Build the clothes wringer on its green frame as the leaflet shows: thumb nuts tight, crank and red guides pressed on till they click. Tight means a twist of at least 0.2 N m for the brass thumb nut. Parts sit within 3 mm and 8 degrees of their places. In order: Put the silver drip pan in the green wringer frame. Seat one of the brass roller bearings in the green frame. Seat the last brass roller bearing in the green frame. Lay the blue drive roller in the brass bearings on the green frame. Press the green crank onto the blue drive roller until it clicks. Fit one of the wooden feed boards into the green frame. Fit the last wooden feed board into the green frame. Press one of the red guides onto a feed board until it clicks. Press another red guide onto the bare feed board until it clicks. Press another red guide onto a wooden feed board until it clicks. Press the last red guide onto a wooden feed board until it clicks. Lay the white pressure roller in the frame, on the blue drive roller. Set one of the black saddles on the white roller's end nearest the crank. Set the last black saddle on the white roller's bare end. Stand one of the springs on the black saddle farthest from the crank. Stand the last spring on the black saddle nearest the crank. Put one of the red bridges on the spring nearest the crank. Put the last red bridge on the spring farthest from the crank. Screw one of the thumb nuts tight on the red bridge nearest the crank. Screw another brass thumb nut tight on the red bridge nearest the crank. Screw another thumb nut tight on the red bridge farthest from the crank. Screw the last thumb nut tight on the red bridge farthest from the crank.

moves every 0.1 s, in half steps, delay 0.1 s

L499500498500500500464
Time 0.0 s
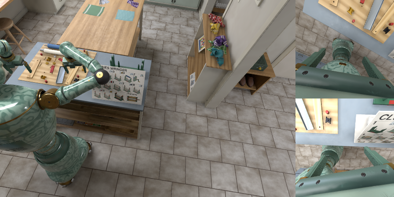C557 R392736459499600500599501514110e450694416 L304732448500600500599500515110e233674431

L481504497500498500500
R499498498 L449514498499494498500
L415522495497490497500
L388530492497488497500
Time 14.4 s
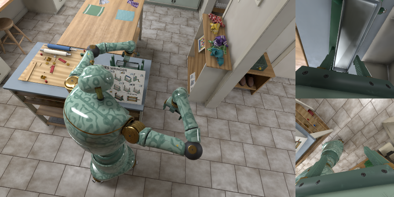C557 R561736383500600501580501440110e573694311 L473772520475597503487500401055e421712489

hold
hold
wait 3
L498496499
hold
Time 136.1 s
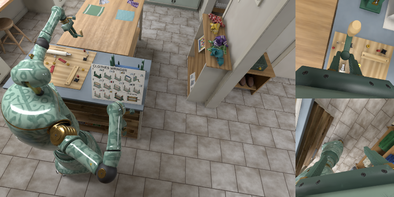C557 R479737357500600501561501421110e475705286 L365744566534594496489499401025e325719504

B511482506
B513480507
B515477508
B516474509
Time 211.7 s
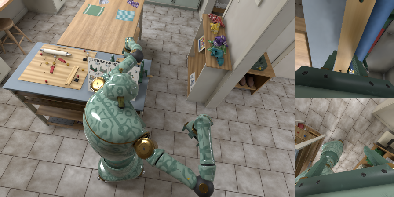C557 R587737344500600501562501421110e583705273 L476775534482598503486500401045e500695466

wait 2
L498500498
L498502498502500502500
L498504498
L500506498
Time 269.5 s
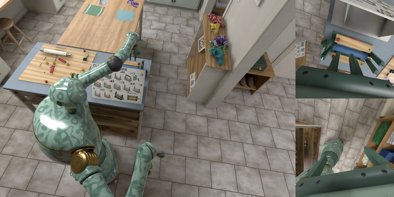C557 R515737305500600501538501407110e492704239 L491740504501600500400501501027e466685436

L376498530500458502500
L376518530499458502500
L375528528499460502500
L372532524500460502500e488506534
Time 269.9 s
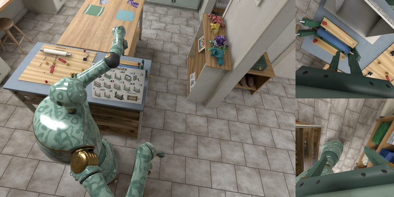C557 R515737305500600501537501407110e492705239 L466738511501600500404501471027e463681439

L373532520500460502500e483504539
L374532514500460502500e480506544
L373532510500460502500
L374534506500458502500
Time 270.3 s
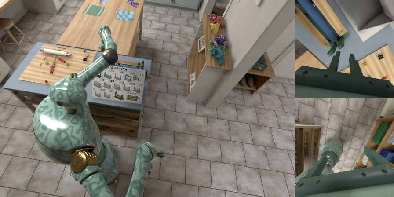C557 R515737305500600501537501407110e492705239 L436746516501600500419500441027e458682450

L375532501500458502500
L374532497500458502500
L373532492500460502500
L374534487500460502500
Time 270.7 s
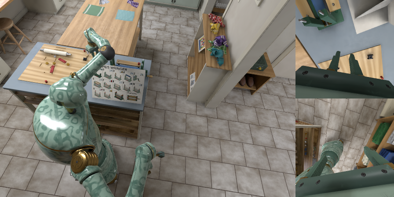C557 R515737305500600501537501407110e492705239 L413752517501600500438500422027e453685459

L376534482500460502500e444512557
L377532476500458502500
L378532472500458500500
L377530468500460502500
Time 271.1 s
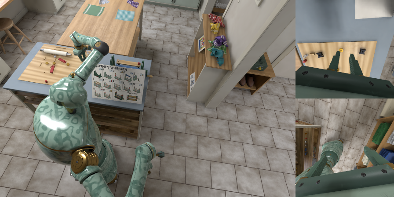C557 R515737305500600501537501407110e492705239 L383760512500600500468500405027e438688474

L378532463500460502500
L381532459500460502500
L384532454500460502500
L385530449500458502500
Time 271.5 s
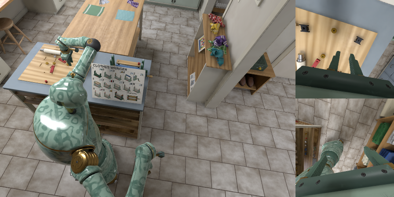C557 R515737305500600501537501407110e492705239 L360766506501600500493500400027e425692481

L387530447500458500500
L388532445500460500500
L388534443500460502500
L390536444500460502500
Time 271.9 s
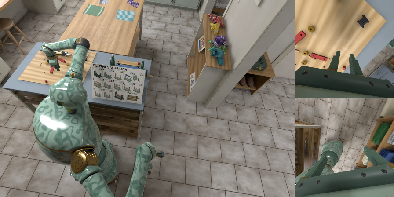C557 R515737305500600501537501407110e492705239 L336773495501600500524500403027e404697488

L399540448500462502500
L416540458500466502500
L437536470500474502500
L463532482500482502500
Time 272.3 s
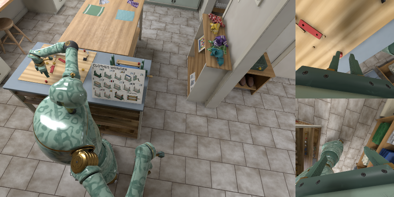C557 R515737305500600501537501407110e492705239 L315781484501600500550500413027e383706488

L482524492500490502500
L493510498
L498502500
hold
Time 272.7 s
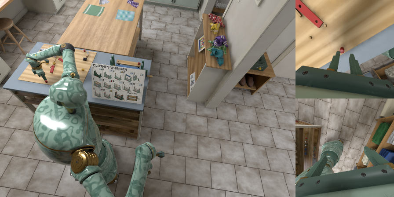C557 R515737305500600501537501407110e492705239 L309786481500600500557500418027e378710487

L500500500500500500500
L496502501500500500508
L489512505
L485526506
L488540503
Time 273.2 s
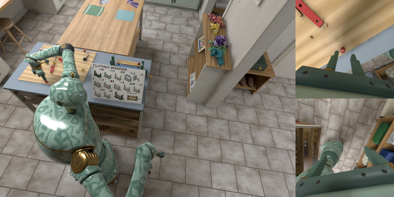C557 R515737305500600501538501407110e492705239 L308788482500600500557500418035e375711486

L496546501
L500540500
L500528500
L500518500
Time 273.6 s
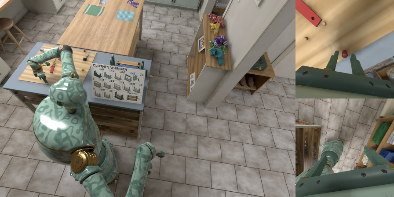C557 R515737305500600501538501407110e492705239 L307796482500600500557500418035e373713486

L500510500
L500504500
hold
hold
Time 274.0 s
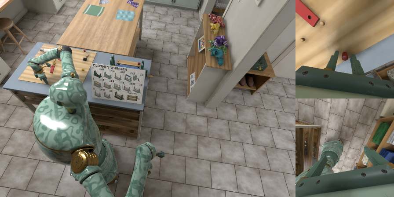C557 R515737305500600501537501407110e492705239 L307799483500600500557500418035e372714485

L500500498500500500464
hold
hold
hold
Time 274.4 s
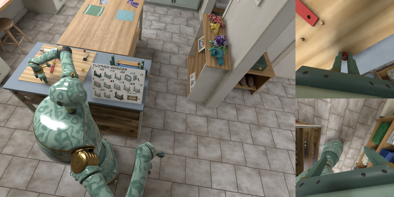C557 R515737305500600501537501407110e492705239 L307799482500600500557500418016e372714485

L498496500
L500474502
L507444502500498500500
L531418511500496500500
L558406521500492500500
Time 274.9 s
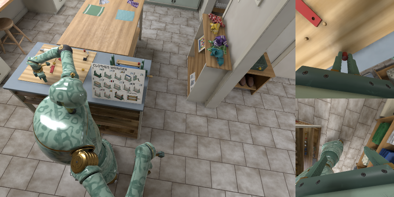C557 R515737305500600501537501407110e492705239 L308791483500600500558500418016e378710487

L581410530500490500500e587438510
L594422533500490498500
L603430535500490498500
L606434538500490498500
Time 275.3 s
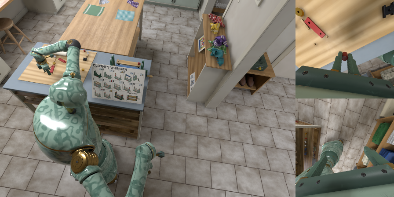C557 R515737305500600501537501407110e492704239 L323775488499600501563501422016e392700488

L610438539500490498500
L610442539500490498500
L610444539499490496500
L610444539499490496500
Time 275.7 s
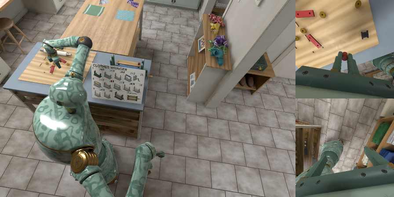C557 R515737305500600501537501407110e492704239 L346762496499600501568502427016e415690484

L610444539500490498500
L610446539500490498500
L613448541498490499500
L613450541498490499500
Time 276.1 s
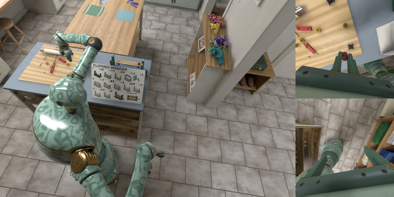C557 R515737305500600501537501407110e492704239 L369750504499600501574501432016e434683474

L613450543500490498500
L615452542501490498500
L615456542500490498500
L617462544500490498500
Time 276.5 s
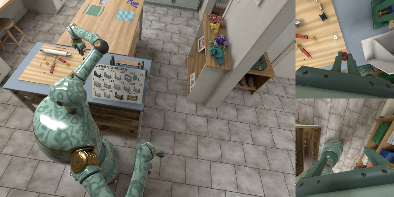C557 R515737305500600501537501407110e492704239 L396739514500600500579500439016e447678461

L618468546500490498500
L620474545501490498500
L622484545502490500500e509498487
L622494545502490500500
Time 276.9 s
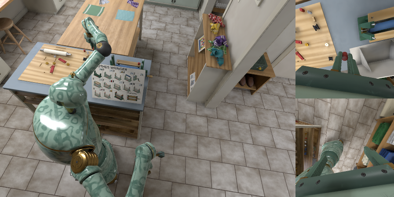C557 R515737305500600501538501407110e492705239 L418733521500600500583500444016e450677457

L620512545501490498500
L617534544500490498500
L604560539500490498500
L588584532501490498500
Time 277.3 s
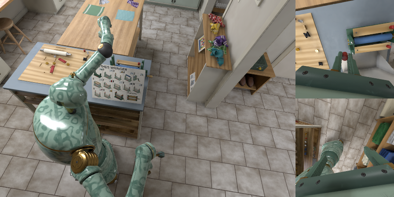C557 R515737305500600501537501407110e492705239 L443735530499600499587501451016e451682459

L566604525501490498500
L547616517501490498500
L527608510501492498500e511560512
L514590505501494498500
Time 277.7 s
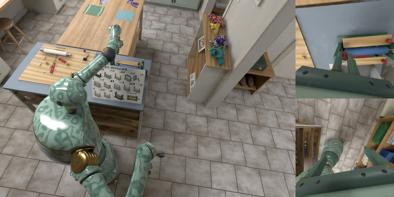C557 R515737305500600501537501407110e492705239 L458756535499600499590500457016e454696464

L505564503502494500500
L500544502
L500522500
L500508498
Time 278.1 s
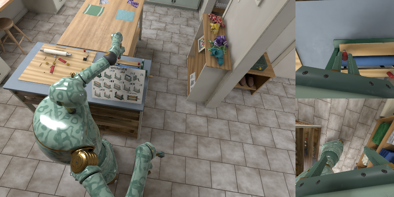C557 R515737305500600501537501407110e492704239 L460771536500600500592500461016e455705465

hold
hold
L496506499
L496512499500500498500
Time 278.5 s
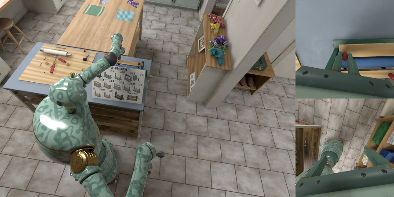C557 R515737305500600501537501407110e492704239 L460772536500600500592500461016e455705465

L496512499
L498506499
hold
L500500500
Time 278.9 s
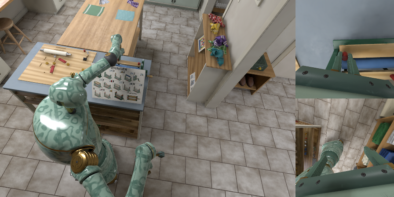C557 R515737305500600501537501407110e492704239 L460775536501600500592499461016e455706465

hold
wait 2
L500502498
L500504498
L500506498
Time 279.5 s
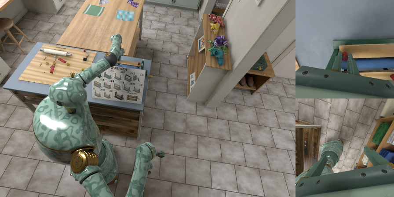C557 R515737305500600501537501407110e492704239 L460775536501600500592499461016e455707465

L500508500
L500508500
L498508500502500501500
L498508500
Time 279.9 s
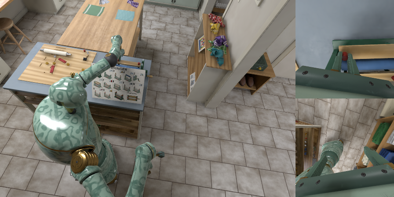C557 R515737305500600501537501407110e492704239 L460777536501600499592499461016e455708465

L500510500
L500510500
L498512500
L498516500
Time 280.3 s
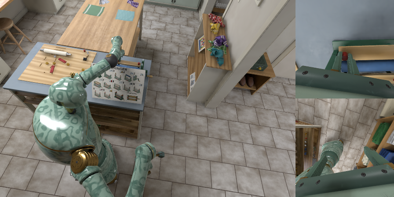C557 R515737305500600501538501407110e492704239 L460778536500600501592500461016e456709465

L498520500
hold
L500502502
hold
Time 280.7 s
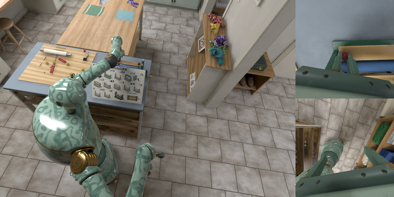C557 R515738305500600501537501407110e492705239 L460778535500600501592500461016e456709465

hold
hold
hold
L500500502
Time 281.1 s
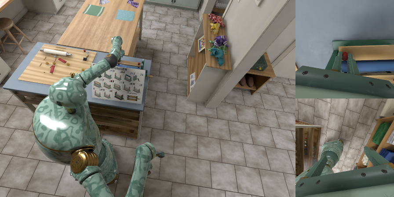C557 R515737305500600501538501407110e492704239 L460778535500600500592500461016e456709465

L500498502
hold
hold
hold
L500500500500500500500
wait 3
L500500500500500500512
hold
hold
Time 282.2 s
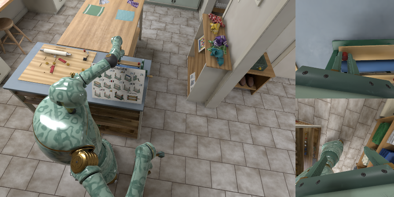C557 R515737305500600501537501407110e492704239 L460778536500600500592500461027e456709465

hold
L498488500
L498464500502502500500
L498436500502508500500
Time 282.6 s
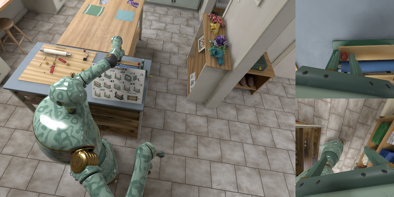C557 R515737305500600501537501407110e492704239 L460778536500600500592500461028e456709465

L494412501500526500500
L486402503500540500500
L473402507500544500500
L455412511498546500500
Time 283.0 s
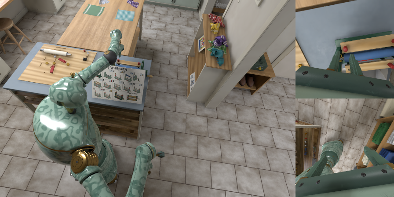C557 R515737305500600501537501407110e492704239 L459761536501600501584500445028e455699464

L434434516498546500500
L417462522500546500500e462474523
L406492527500546502500e461488528
L404516527500546502500
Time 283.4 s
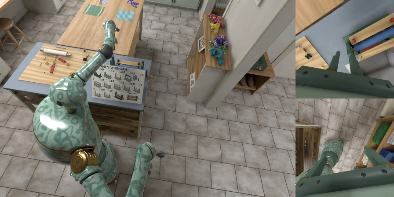C557 R515737305500600501537501407110e492704239 L446746540501600501561500421028e448691467

L405534525500546502500
L409546524500546500500
L413552523500546500500
L413554523500546502500
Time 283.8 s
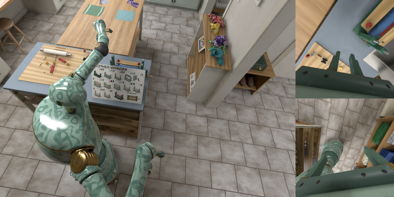C557 R515738305500600501537501407110e492704239 L424754546501600500527500404028e438696477

L415556522502546501500
L415558524502546500500
L417558524500546500500
L417560522500546500500
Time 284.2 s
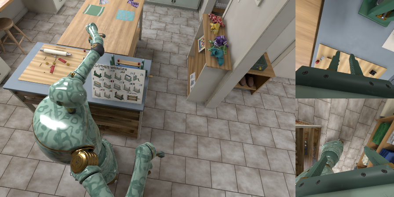C557 R515737305500600501537501407110e492704239 L406766551500600500493500400028e427705484

L419562522502546500500
L427560520502544500500
L443556518502536501500
L460546514502528501500
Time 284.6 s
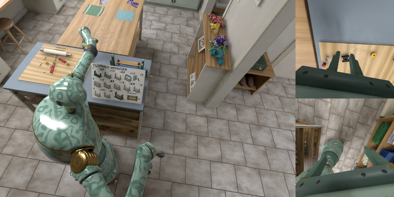C557 R515737305500600501537501407110e492704239 L391778555500600500464500407028e415713488

L475534508500520500500
L486520503500512500500
L494508501
L498502500
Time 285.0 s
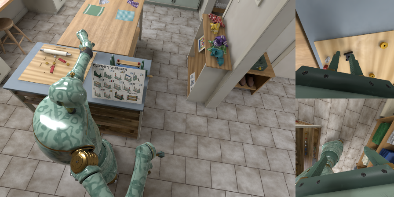C557 R515737305500600501537501407110e492704239 L385786557500600500449500414028e407719490

hold
hold
B499501499
B496503498
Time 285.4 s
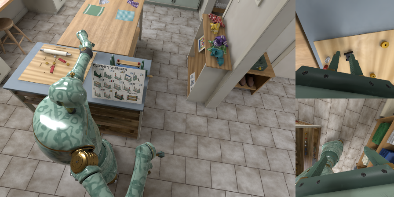C557 R515737305500600501537501407110e492704239 L384786557500600500450500414028e407719489

B491507495
B485511491
B480515487
B476519485
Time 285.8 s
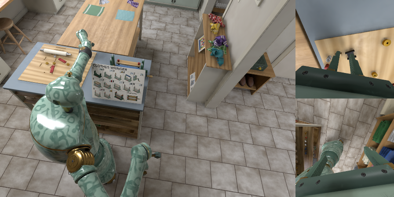C557 R507737305500600501535501406110e482704239 L383786560500600500447500415028e404719491

B471522482
B467525480
B464528478
B462530477
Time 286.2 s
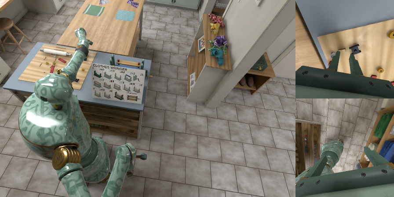C557 R491738304500600501531501405110e465704239 L379786565500600500443500418028e398719495

B461531476
B460532475
B460532475
B461531476
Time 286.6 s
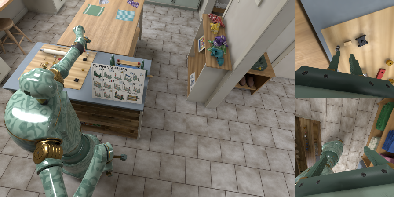C557 R464737304500600501523501403110e430704242 L374786573500600500437500423028e386719503

B462529477
B464527478
B468525480
B471523482
